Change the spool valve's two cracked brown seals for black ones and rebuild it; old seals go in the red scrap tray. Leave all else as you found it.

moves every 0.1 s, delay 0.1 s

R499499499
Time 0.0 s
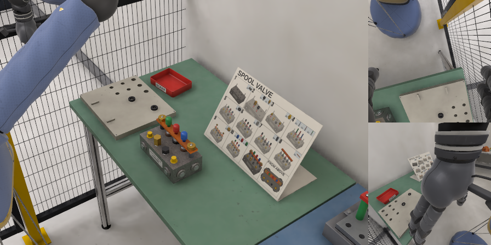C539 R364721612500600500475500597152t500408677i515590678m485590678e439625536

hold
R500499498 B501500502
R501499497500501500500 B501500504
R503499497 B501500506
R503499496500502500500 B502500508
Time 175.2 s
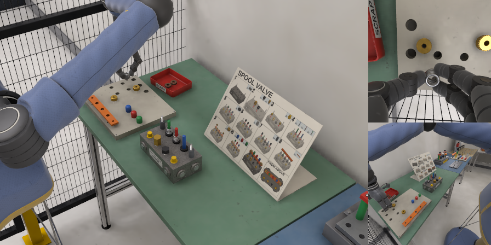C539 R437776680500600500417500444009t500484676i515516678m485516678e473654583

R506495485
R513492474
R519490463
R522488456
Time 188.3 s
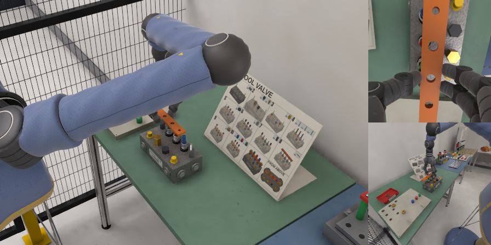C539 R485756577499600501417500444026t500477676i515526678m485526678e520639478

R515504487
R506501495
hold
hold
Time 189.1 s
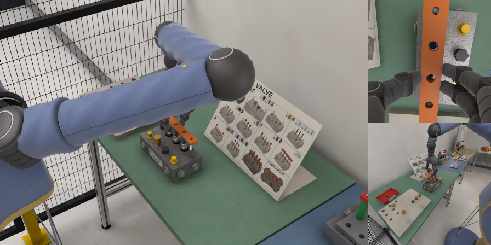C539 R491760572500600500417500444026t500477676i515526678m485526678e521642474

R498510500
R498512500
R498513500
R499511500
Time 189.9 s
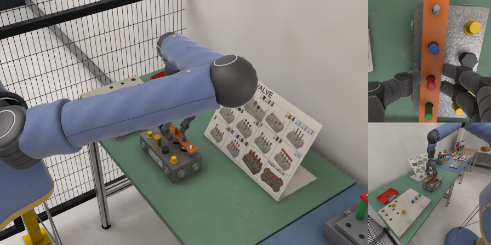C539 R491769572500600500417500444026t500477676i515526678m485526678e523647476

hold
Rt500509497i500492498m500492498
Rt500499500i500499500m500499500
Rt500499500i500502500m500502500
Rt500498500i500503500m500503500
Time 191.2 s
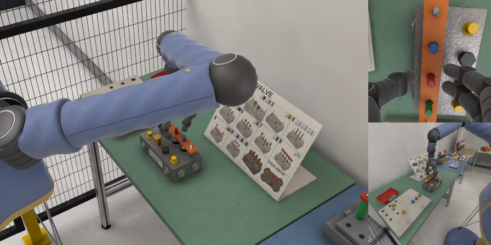C539 R491764572500600500417500444042t500467676i515531678m485531679e522644475

R488471513t500502499i500498499m500497499e494485509
R476487528t500509498i500493498m500493498e496491532
R467502539t500502500i500498500m500498500e497497549
R465507543t500507499i500494499m500494499e496500554
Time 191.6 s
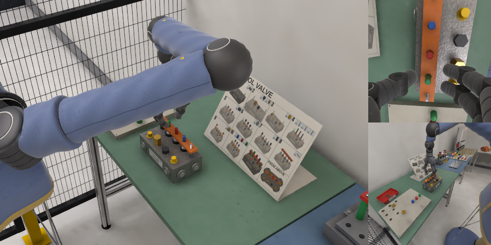C539 R483758582500600500417500444032t500472675i515528677m485527677e520638487

R464507542t500498501i500500501m500501501e494502552
R465505540t500504499i500497499m500496499e492503550
R464506539t500497501i500502501m500502501e490505550
R464506541e488506551
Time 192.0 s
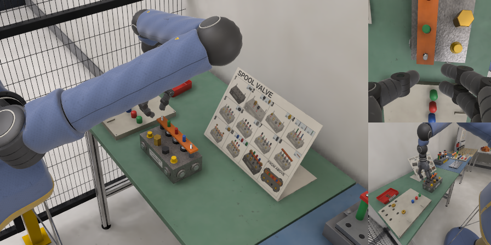C539 R468761600500600499417500444030t500473675i515526677m485525677e515638511

R464507542e487507550
R465509541e485509549
R465510540m500501500e483510548
R465511540e482511547
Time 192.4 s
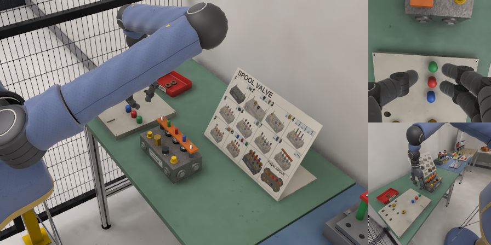C539 R453765618500600499417500444034t500471676i515528678m485528678e507641534

R466511540e480512546
R466512540e479514544
R465513541e476515545
R466512540e475514542
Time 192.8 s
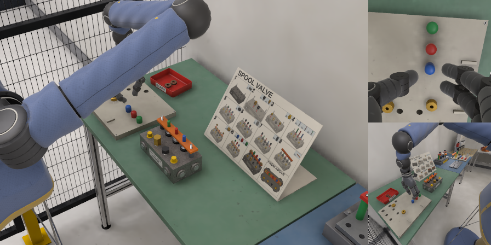C539 R439771636500600499417500444035t500471676i515528678m485528678e497645555

R467511538e475514539
R469511535e475512535
R475508529e479511528
R482505520e486510519
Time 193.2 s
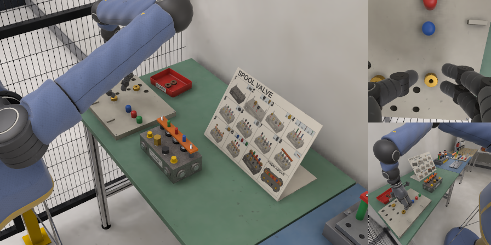C539 R426776651500600499417500444035t500471676i515528678m485528678e485650571

R490502511e493506510
R495501504
hold
hold
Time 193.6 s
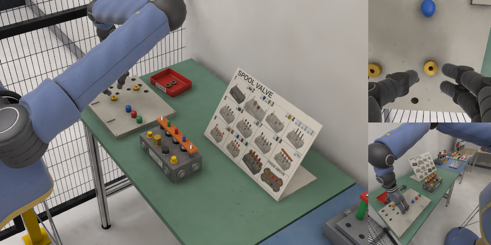C539 R423777654500600500417500444035t500471676i515528678m485528678e483651573

hold
R499504500
R500510500
R500517500
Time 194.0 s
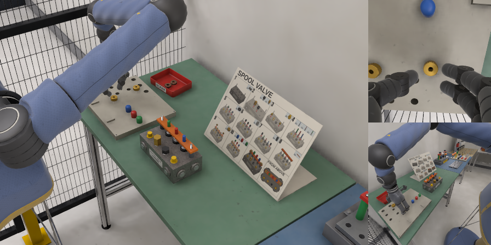C539 R424779654500600500417500444035t500471676i515528678m485528678e484653574

R500520500
R499518499
R499511499
R499504500
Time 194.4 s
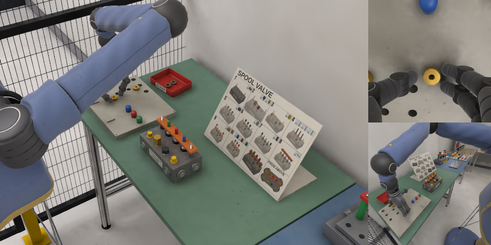C539 R424787654500600500417500444035t500471676i515528678m485528678e484658575

hold
Rt500504500i500496500m500496500
Ri500495500m500495500
Rt500504500m500495500
Rt500504500i500495500m500495500
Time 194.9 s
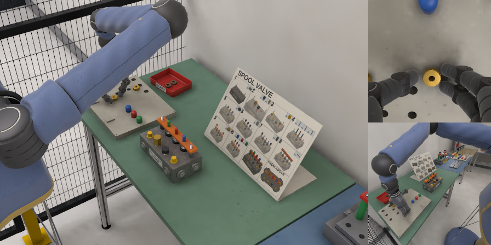C539 R424787654500600500417500444028t500474676i515525678m485525678e484658575

Rt500504500i500495500m500495500
Rt500504500i500495500m500495500
Rt500504500i500495500m500495500
Rt500503499i500498499m500497499
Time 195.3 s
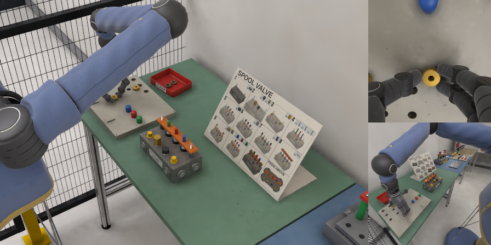C539 R424787654500600500417500444020t500477677i515520678m485521679e484658575

Rt500510496i500493497m500492497
Rt500517493i500488495m500487495
Rt500518492i500486495m500485494
R498495500t500518492i500486495m500485494
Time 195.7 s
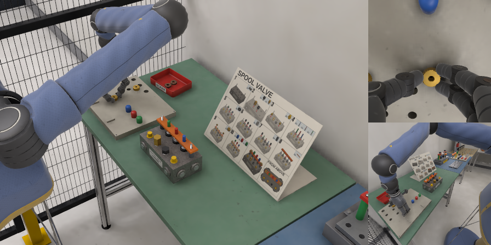C539 R424787654500600500417500444017t500480676i515518677m485520678e484658575

R498490500t500517493
R499482500m500484494
R499477500
R499478500e498486496
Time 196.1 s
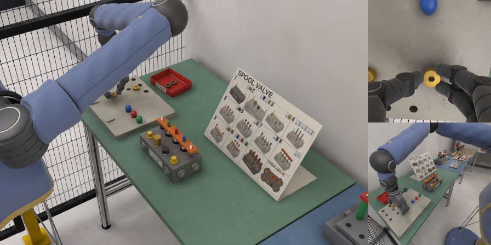C539 R424781654500600500417501444016t500480675i515518677m485520678e484654574

R498484500
R499491500
hold
hold
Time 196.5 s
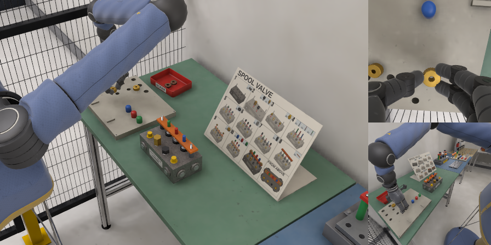C539 R424776654500600500417500444016t500480675i515518677m485520678e484651573

hold
R503497495500499500500
R509495488500497500500
R517491478500495500500
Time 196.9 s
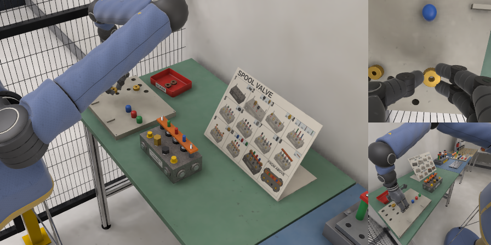C539 R426776652500600500418500442016t500480675i515518677m485520678e486650570

R525488469500494500500
R530486464500492500500e526485462
R533485461499491500500
R533485460499491500500
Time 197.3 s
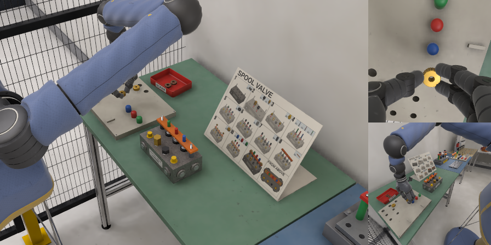C539 R439771637500600501425501433016t500480675i515518677m485520678e497644554

R533485460499491500500
R534485460499491500500e522487453
R534485460499491500500e518485453
R533484460499491500500
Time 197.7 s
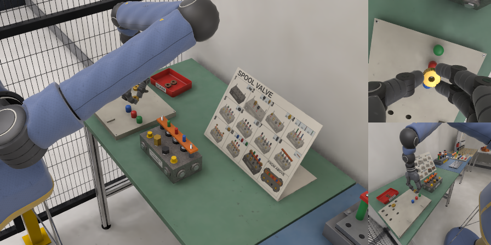C539 R454765619500600501435500424016t500480675i515518677m485520678e507638533

R533485460499491499500
R533485461499491499500
R533485462499491500500e513493449
R531486463499492500500e510493451
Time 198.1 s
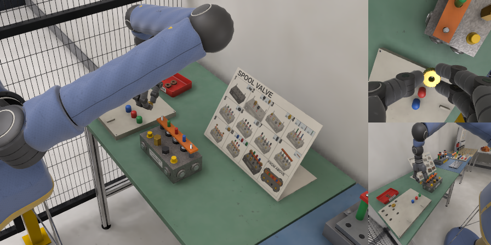C539 R469759602500600501446500416016t500480675i515518677m485520678e514634511

R527489467499493499500e508496457
R517498479499495499500e506502475
R508506490e505506489
R502506498499499500500e503505498
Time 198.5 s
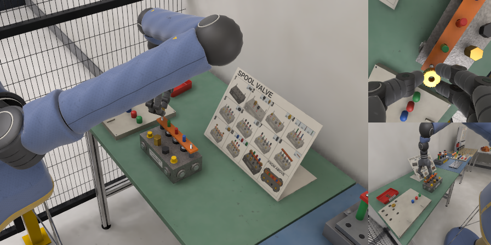C539 R478758592500600500453500412016t500480675i515518677m485520678e516634498

R499502500
hold
hold
R499501500
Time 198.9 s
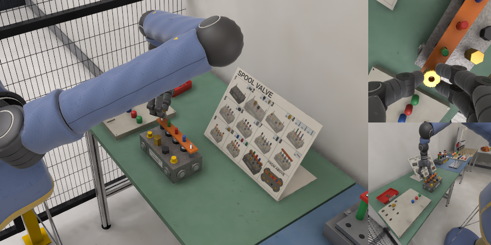C539 R478759592500600500453500411016t500480675i515518677m485520678e516634498

R499505501
R498507501
R498507501
R499507500
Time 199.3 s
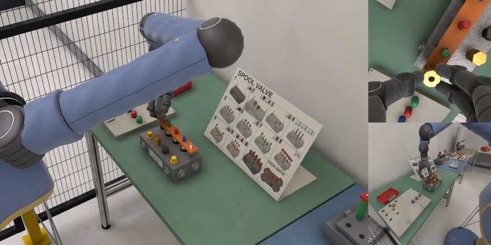C539 R478762592500600500453499411016t500480675i515518677m485520678e517636500

R499506499501504499500
R499503499501520499500
R499499499500533500500i500489496e503507498
R499499500500525500500
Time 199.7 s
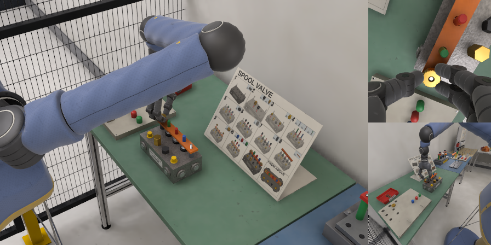C539 R478764592500600500432500427016t500480676i515517677m485520678e518638499

R499500500500510500500
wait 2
Rt500513495i500492497m500488496
Rt500504499i500497499m500496499
Rt500499500i500501500m500501500
Rt500498500i500502500m500502500
Rt500498500i500502500m500502500
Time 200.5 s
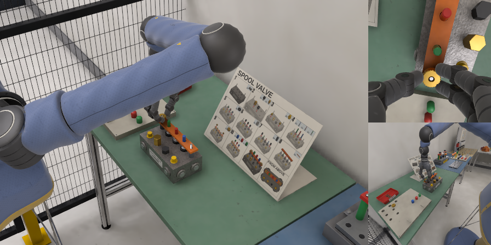C539 R478764592500600500426500433019t500478676i515519677m485521678e518639499

hold
R497499500t500497500i500504500m500503500
R493497496t500494500i500509500m500507500
R489496490i500509501m500506500
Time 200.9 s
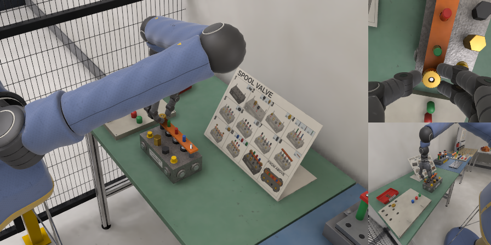C539 R478764591500600500426500433025t500475676i515521677m485524678e518639499

R494497482t500496500i500506501
R499499476m500501500
R494499475e503501479
R485499480t500507499e501499489
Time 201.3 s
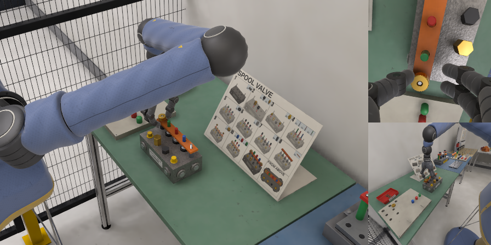C539 R477763584500600501426501433041t500465677i515529678m485529678e519639491

R478499495t500507499e499499505
R476499510t500506499e497499519
R481499520t500501500e496500525
R489499525t500497501e497501524
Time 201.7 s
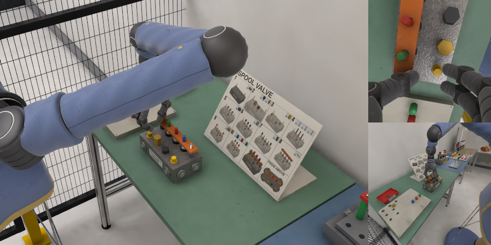C539 R468763583501600500426501433031t500475675i515529678m485529678e518637498

R502500524t500495501e498503516
R512500518t500493502
R520499504t500491502
R524499491t500490503
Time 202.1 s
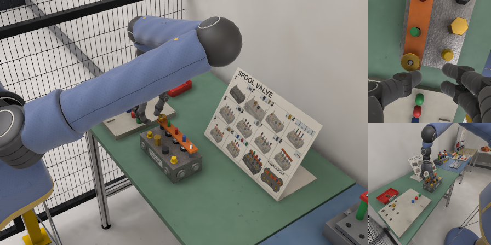C539 R470763592500600500426500433031t500475675i515529678m485529678e517638502

R520501478t500493502
R510501473
R496500475t500504499e503500480
R485499482t500505499
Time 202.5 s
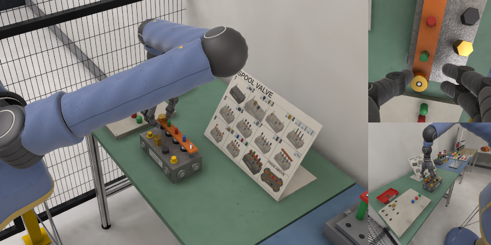C539 R477764583500600501426500433042t500464678i515529678m485529678e519639491

R478498496t500505499
R476499510t500505499
R480499521
R489499527
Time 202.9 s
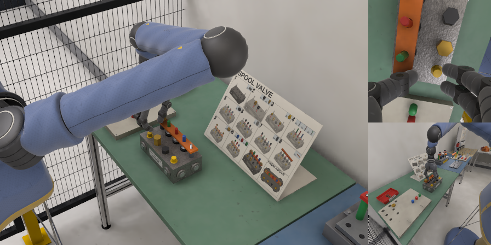C539 R468764582501600500425501433033t500473676i515529678m485529678e518638498

R502500525e497501517
R513500519t500494502
R521499505t500492502
R524500491t500491502
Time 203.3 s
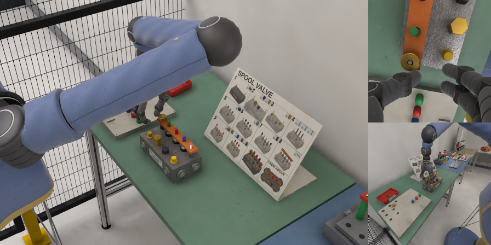C539 R470764592500600500426500433031t500475676i515529678m485529678e517638502

R519501478t500494501
R509501473
R496499475t500504499e503501479
R485499482t500506499e501498490
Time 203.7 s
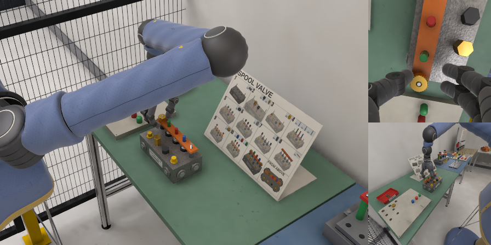C539 R477764583500600501426500433043t500463678i515529678m485529678e519639492

R478499496t500506499
R476499510t500506499
R481499522
R490499527
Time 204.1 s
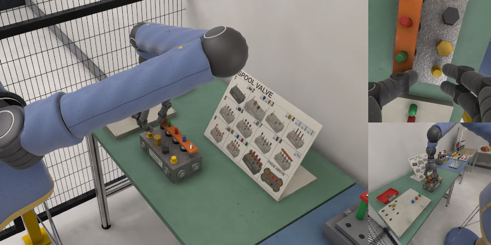C539 R468764582501600500425501433032t500474676i515529678m485529678e518638498

R502500525t500496501
R512500518t500493502e499502506
R520499505t500492502
R523499493t500491503
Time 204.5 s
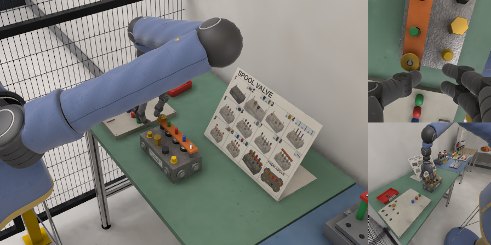C539 R470764592500600500426500433031t500475675i515529678m485529678e517638502

R517500489t500493502
R507501493
Rt500502500
Rt500504499
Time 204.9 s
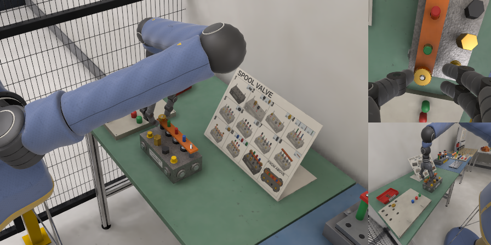C539 R476764589500600500426500433042t500464678i515529678m485529678e518638498

R498499499t500505499
R501499489t500506499
R503500479t500507499
R496500475t500509498
